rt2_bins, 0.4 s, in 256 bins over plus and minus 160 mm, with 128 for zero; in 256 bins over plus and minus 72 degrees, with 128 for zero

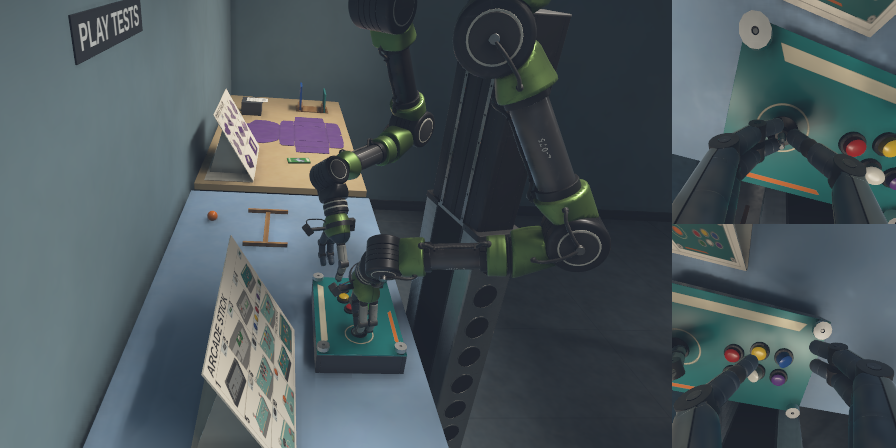R 191 -81 132, 0 0 -100, 9 -100 0, 56, tips 0 -37 146, 12 36 146, -12 36 147. L 178 92 83, 0 0 -100, 0 -100 0, 4, tips 0 12 145, 12 -9 146, -12 -9 146. Base. Camera 577 943 820, -31 -83 -46, -95 31 8

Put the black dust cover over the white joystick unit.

0 128 128 128 128 128 128 143 128 128 128 128 128 128 128 128 128 128 128 127 128 128 128 255 128 128 128 128 128 128 128 128 128 128 128 128
